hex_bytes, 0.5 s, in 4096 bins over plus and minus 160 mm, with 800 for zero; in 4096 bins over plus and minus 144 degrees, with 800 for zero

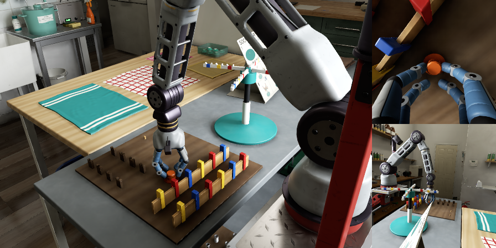R -69 609 800, 0 100 -1, -100 0 -5, 24, tips 19 -19 148, 18 21 148, -18 16 147, -18 -16 147. Base. Camera 1499, -2 49 87, 100 4 0

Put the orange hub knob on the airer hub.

8018038078008017FCF608019BD6FE8005CC6738005E7689800A12689800800800
